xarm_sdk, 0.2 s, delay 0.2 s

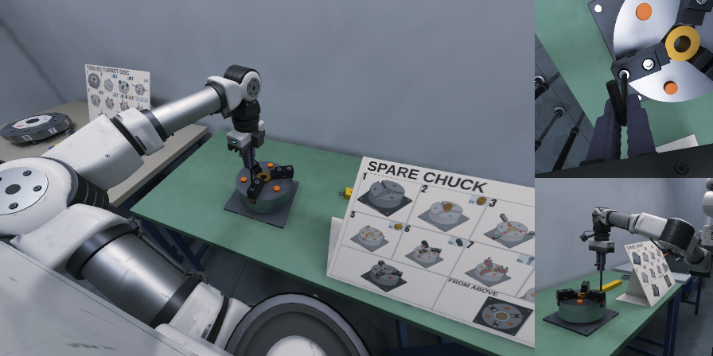R 624 230 266, 0 0 -100, 98 -18 0, 8. Base. Camera 247 29 613, 67 25 -70, 35 -94 0
arm.set_servo_cartesian([624.1, 230.4, 266.1, 180.0, -0.2, 79.5])
arm.set_gripper_position(59)
base.move(0.0, 0.0, 0.0)

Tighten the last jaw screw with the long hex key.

arm.set_servo_cartesian([620.5, 229.8, 265.8, 180.0, -0.1, 134.6])
arm.set_gripper_position(0)
